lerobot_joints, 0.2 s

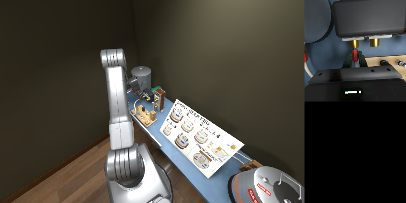R joints 18 61 76 -20 37 74, 605 -293 821, 6 -24 -97, -97 -23 0, 19. Torso joints 485. Base. Camera -97 -38 1528, 61 -34 -71, -48 -88 0
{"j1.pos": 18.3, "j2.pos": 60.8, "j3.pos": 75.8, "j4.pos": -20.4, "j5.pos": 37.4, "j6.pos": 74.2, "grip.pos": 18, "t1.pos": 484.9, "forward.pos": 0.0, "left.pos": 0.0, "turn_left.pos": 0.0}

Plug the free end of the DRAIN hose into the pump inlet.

{"j1.pos": 18.9, "j2.pos": 61.4, "j3.pos": 75.2, "j4.pos": -22.7, "j5.pos": 36.9, "j6.pos": 75.8, "grip.pos": 0, "t1.pos": 484.8, "forward.pos": 0.0, "left.pos": -0.1, "turn_left.pos": 0.0}
